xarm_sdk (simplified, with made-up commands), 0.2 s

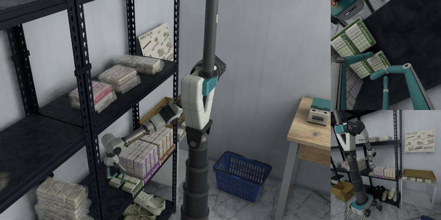R 493 90 703, 0 0 -100, 88 48 0, 78, tips 0 -47 200, -31 -18 157, -47 27 200. Base. Camera -551 1398 2117, 41 -77 -49, -88 -47 0
arm.set_servo_cartesian([493.0, 89.5, 703.5, 179.8, 0.2, 118.8])
arm.set_gripper_position(380)
arm.move_thumb(0.0, -47.1, 199.7)
arm.move_index(-31.0, -17.5, 157.1)
arm.move_middle(-46.6, 26.9, 199.8)
base.move(0.0, 0.0, 0.0)

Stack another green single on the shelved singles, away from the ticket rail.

arm.set_servo_cartesian([524.2, 90.2, 719.1, 176.1, 2.2, 119.3])
arm.set_gripper_position(379)
arm.move_thumb(0.0, -47.6, 199.7)
arm.move_index(-31.0, -17.5, 157.0)
arm.move_middle(-47.2, 27.3, 199.6)
base.move(0.0, 0.2, 0.0)
